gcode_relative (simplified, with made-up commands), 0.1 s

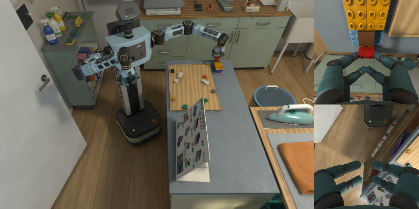R 414 -178 1146, 0 0 -100, 0 100 0, 19, tips 19 -18 109, 19 17 109, -19 17 109, -19 -17 109. L 269 713 940, -30 19 -94, -51 -86 -1, 25, tips 19 20 130, 19 -21 131, -19 -6 127, -19 4 126. Base. Camera 1356 -494 2037, -59 32 -75, 50 86 -3

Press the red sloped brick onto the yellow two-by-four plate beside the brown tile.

T1 G91 G1 X0.0 Y0.0 Z0.0 A0.0 B0.0 C0.0 S19.0
T2 G91 G1 X0.1 Y-0.2 Z-1.0 A0.0 B0.0 C0.0 S10.0
